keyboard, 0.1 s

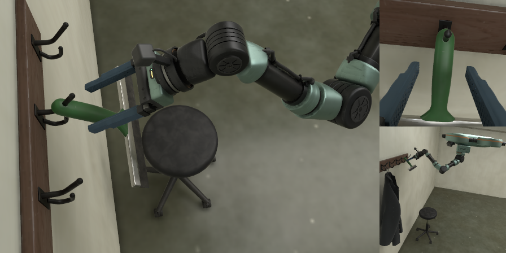R -123 595 307, -84 53 -13, -17 -3 98, 66. Camera 2102, 5 91 42, 100 -6 0

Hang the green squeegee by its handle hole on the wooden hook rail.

> d17 r7 w3 z5
